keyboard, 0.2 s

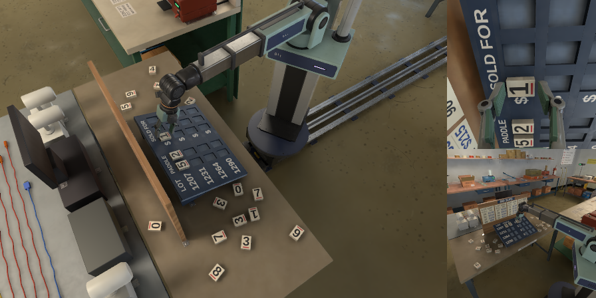R -243 974 689, -27 95 -17, 81 32 50, 52. Base. Camera 1100, 0 85 53, 100 0 0

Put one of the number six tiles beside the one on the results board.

> a4 r1 w42 i1 q1 l1 z7
